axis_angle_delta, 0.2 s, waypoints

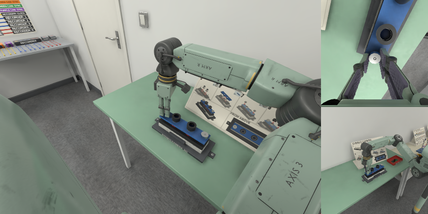R 569 308 96, 0 1 -100, -95 -32 -1, 25. Base. Camera 222 54 476, 59 48 -65, 63 -77 0

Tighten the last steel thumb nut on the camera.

position: -0.1 -0.1 0.1; rotation: -0.06 0.01 1.00 12.5; gripper: 4.0
base: 0.0 0.0 0.0
